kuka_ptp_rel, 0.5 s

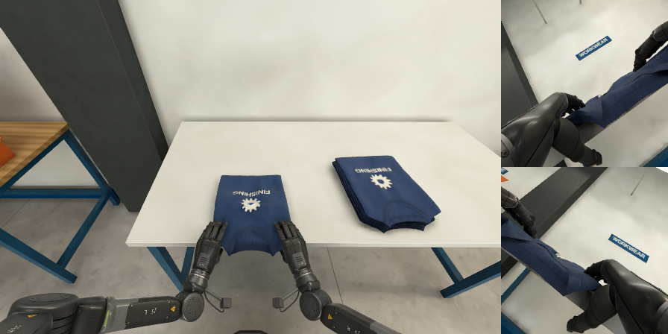R joints 8 30 -60 81 -106 -46 139, 437 -105 -10, 81 24 -54, 52 16 84, 88, tips 15 -5 124, 21 99 126, 4 98 125, -12 99 122, -28 99 105. L joints 29 33 -96 81 -81 -68 136, 435 100 -10, 81 -23 -54, -52 14 -84, 88, tips 15 5 124, 21 -98 125, 4 -98 125, -13 -99 122, -28 -99 105. Torso joints 381. Base. Head 0 43. Camera 73 0 678, 73 0 -68, 0 -100 0

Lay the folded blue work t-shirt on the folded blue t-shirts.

R: PTP_REL {A1 0.64, A2 -0.47, A3 -0.13, A4 -1.01, A5 -0.14, A6 0.13, A7 0.53}
R: GRIP(87.9)
L: PTP_REL {A1 0.24, A2 -0.55, A3 0.19, A4 -1.08, A5 0.00, A6 0.45, A7 0.53}
L: GRIP(87.6)
